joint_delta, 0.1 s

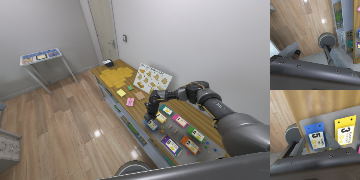R joints 70 22 -110 87 -62 -17 -59, 470 -181 74, -1 0 -100, 55 -84 0, 72. L joints -1 134 11 121 -71 41 134, 349 468 570, 0 0 -100, 0 -100 0, 110. Torso joints 921. Base. Head -7 46. Camera 131 -9 818, 69 -9 -72, -12 -99 0

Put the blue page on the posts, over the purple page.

R486493495473518497480500 L501500500501500501501500 B500500500
